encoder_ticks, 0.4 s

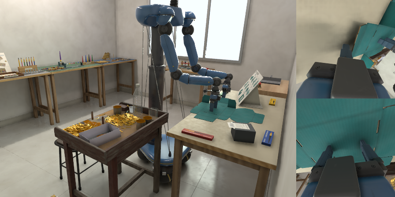R joints -21 11 78 0 -89 21, 473 -64 15, 0 0 -100, 0 -100 0, 90. L joints 20 11 73 31 -95 -20, 471 238 21, 1 -55 -84, 1 -84 55, 0. Torso joints 745. Base. Camera 906 -1683 596, -53 79 -30, 83 56 2
1808,2172,2936,2047,1037,2288,90,2279,2171,2876,2405,967,1820,0,745,0,0,2048

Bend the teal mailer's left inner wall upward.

1809,2174,2915,2047,1056,2286,90,2221,2102,3047,2433,963,1890,1,744,0,0,2048
